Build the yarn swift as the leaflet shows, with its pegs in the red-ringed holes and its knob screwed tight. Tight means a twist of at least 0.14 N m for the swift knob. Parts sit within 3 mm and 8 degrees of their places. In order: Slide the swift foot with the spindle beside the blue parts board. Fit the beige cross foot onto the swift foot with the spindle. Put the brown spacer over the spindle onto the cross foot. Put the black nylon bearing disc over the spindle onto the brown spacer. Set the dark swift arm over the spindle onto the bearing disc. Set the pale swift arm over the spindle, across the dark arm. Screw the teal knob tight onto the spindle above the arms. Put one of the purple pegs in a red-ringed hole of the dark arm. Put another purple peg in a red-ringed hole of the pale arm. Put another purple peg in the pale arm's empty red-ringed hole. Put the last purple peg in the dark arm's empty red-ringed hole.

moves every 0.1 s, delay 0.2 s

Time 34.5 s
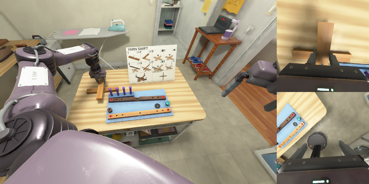C551 R587573300500600500588500453110e600501225 L423651397500600501599499511039e410554328 E528551

L500510498
L500504498
hold
hold
hold
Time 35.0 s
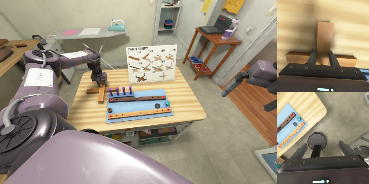C551 R587573300500600500588500453110e600501225 L423659397500600501599499511039e411557329 E528551

L501499498
L501499498499500500500
L501500499
L500500499
L500500498
hold
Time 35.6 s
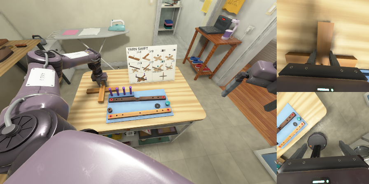C551 R587573300500600500588500453110e600501225 L423659397501600500599499511039e413558329 E528551

hold
L500499498
hold
L501500498
L501502498
L500503498
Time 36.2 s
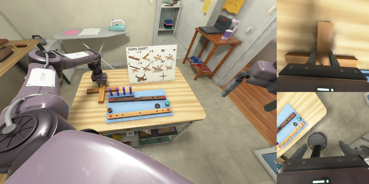C551 R587573300500600500588500453110e600501225 L423660397501600500599499511039e413558330 E528551

L500503498
L501503498
hold
hold
L500498498
